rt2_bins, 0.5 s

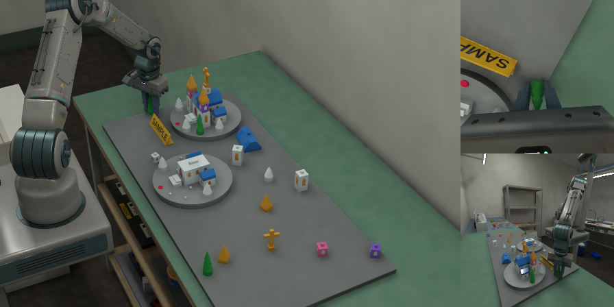R 474 416 852, 0 0 -100, -51 86 0, 24. Base. Camera -89 -1307 2052, 35 71 -61, 90 -44 0

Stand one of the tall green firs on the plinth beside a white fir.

0 121 86 170 128 128 113 254 128 128 128
